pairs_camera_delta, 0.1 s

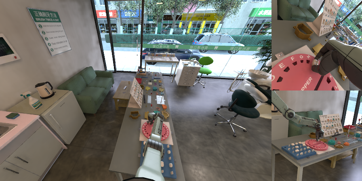R 164 357 1061, 0 81 59, -20 -58 79, 12, tips 18 33 149, 22 74 151, 8 54 76, -14 52 67. Base. Head 5 36. Camera 939, 0 -81 -59

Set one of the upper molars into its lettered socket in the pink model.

position x=+0 y=+2 z=+0 rotation rx=-0.3 ry=+0.1 rz=+0.0 grip=-12 thumb thumb_x=-1 thumb_y=+0 thumb_z=+0 index index_x=+0 index_y=+1 index_z=+0 middle middle_x=+0 middle_y=-1 middle_z=+1 ring ring_x=+0 ring_y=+0 ring_z=+0 | base forward=+0 left=+0 turn_left=+0.0
